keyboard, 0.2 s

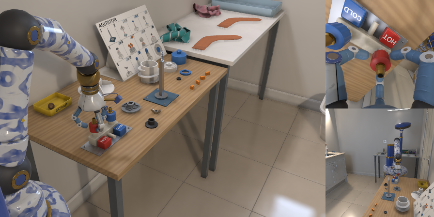R -229 683 962, 1 100 1, -45 1 -89, 47, tips 0 -32 133, 27 16 132, -28 16 132. Base. Camera 751, 1 53 85, 100 -2 0

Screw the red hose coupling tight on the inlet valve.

> a1 r1 s1 e1 x7 thumb 0 4 0 index -4 -2 1 middle 4 -3 2
